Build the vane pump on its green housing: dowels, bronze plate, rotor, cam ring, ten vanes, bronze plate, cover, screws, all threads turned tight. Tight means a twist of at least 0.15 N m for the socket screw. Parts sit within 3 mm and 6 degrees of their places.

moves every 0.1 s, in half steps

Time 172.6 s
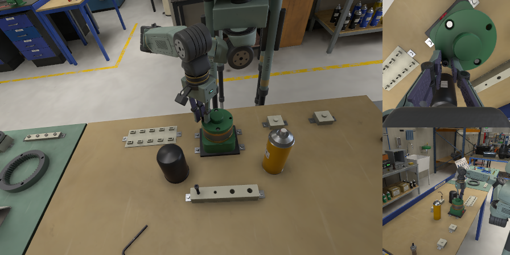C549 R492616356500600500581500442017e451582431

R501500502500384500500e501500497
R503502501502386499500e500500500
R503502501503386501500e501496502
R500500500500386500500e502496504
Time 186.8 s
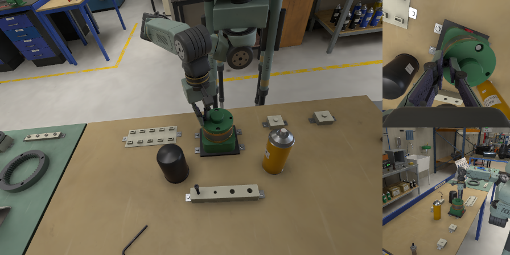C549 R492617356500600500598500521010e454574436

R500498500500610500500e499502498
R500498500500610500500e499502498
R500498500500612500500e503496501
R500498500500610500500e500498500
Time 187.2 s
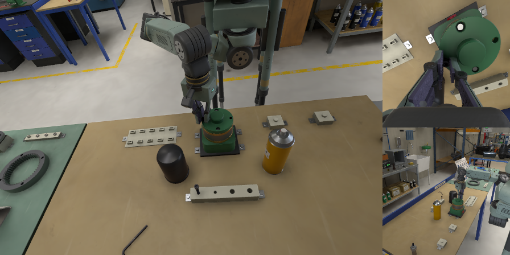C549 R492617356500600500585500447010e454574436

R500498500498612501500e497506497
R498498501500610500500e500500500
R498498501500600500500e502498499
R498498501500582500506e500500500
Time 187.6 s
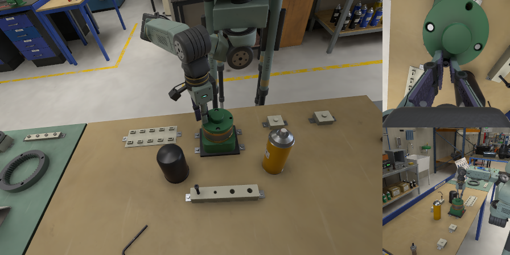C549 R492617356500600500527500404011e454574436

R498498501500556500500
R500498500500528500500
R500498500501482502500
R500500500501440502500
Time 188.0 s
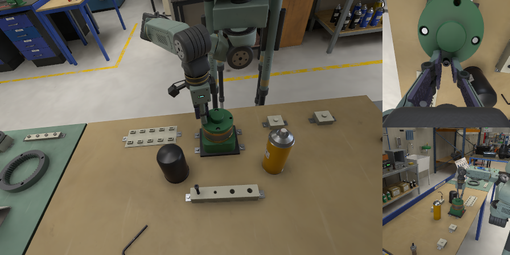C549 R492616356500600500520501402017e454574436

R500500500500410500500e481550476
R502502499500394500500
R502502499500388500500e490530487
R501500502500386500500e498510495
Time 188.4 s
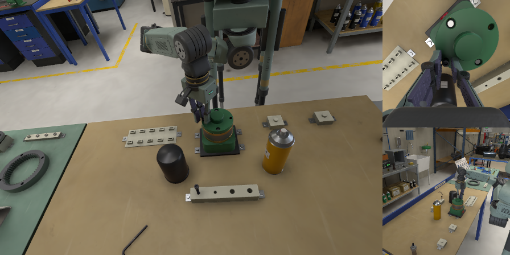C549 R492617356500600500581500442017e450583431

R501498502500388500500e500500500
R500500500500386500500e500498500
R501502502502388499500e499502498
R501500502502386499500e501498502
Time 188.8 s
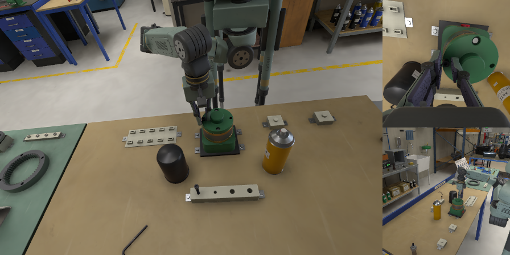C549 R492617356500600500598500518017e450583431

R500500500500386500500e503490507
R498500501500386500500e502496504
R499500503500388500500e501498502
R500500500500386500492e499504498
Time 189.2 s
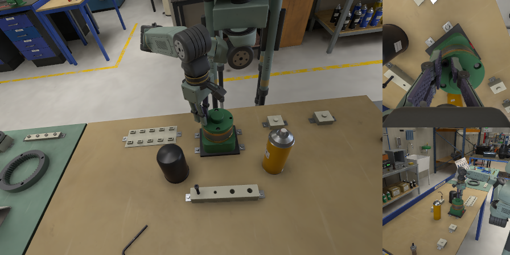C549 R492617357500600500555500584017e451582432

R500500500500398500500e502494504
R500500500500416500500
R498500501500450500500
hold
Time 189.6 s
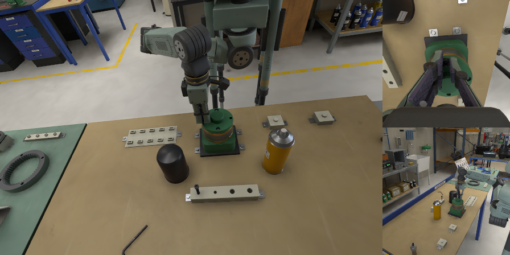C549 R492617356500600500508500600011e450583431

R501500502500498500497
hold
R501500502500506500500
R501500502500532500500
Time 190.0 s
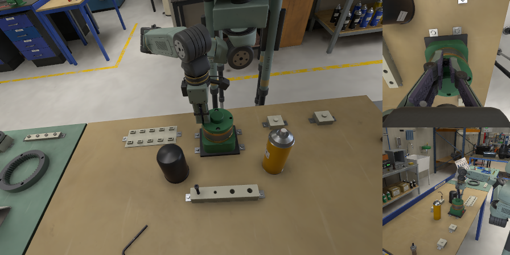C549 R492617356500600500511501599010e450583432

R501500502500562500500
R500500500500588500500e519450522
R500500500500604500500
R500500500500612500500e513468514
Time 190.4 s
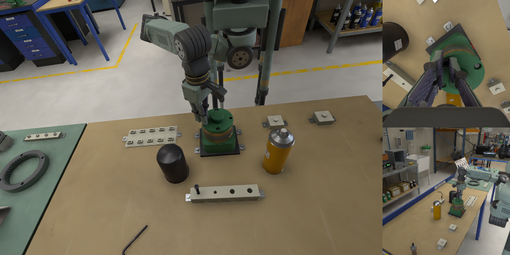C549 R492617356500600500568500573010e453575436

R500500500500612500500e502496499
R500500500500612500500e501500497
R500498500500610500500e499502498
R500498500500612500500e503494501
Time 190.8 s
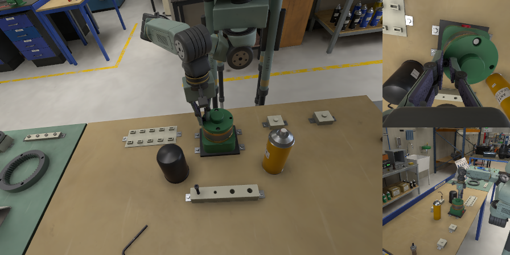C549 R492617356500600500600500502010e454574436

R500498500500612500500e502496499
R500498500500610500500e498504496
R500498500500612500500e499502498
R500498500500612500500e500498500
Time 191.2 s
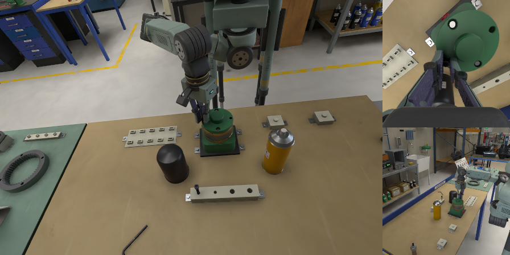C549 R492617356500600500572500430010e454574435

R498498501500608500500e500500500
R498498501500596500500e500500500
R498498501500584500507e500500500
R500498500500558500500
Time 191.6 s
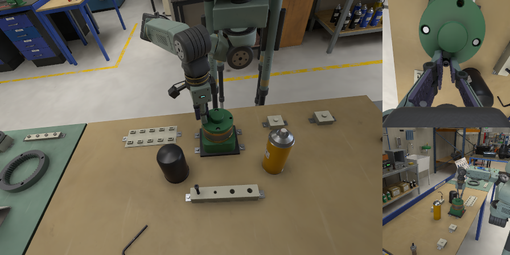C549 R492617356500600500515500401015e454574436

R500498500500526500500
R500500500500482500500
R500500500500440500500e486534484
R500502500500410500500
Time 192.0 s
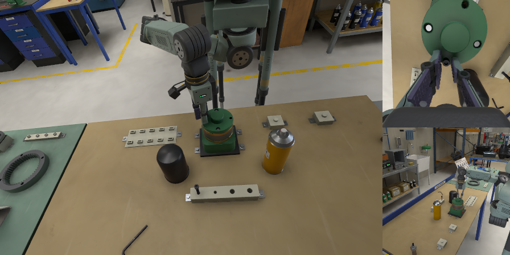C549 R492616356500600500535500406018e453576435

R502502499500394500500
R500500500500388500500e492526486
R501500502500386500500e497512493
R501500502500386500500e500500500
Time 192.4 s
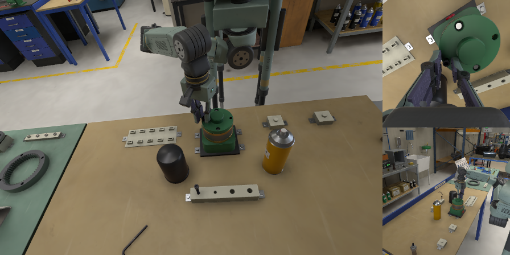C549 R492616356500600500592500460017e450583432

R501500502500386500500e500500500
R501500502501386502500e501496502
R500500500500386500500e502494504
R500500500500388500500e502492505
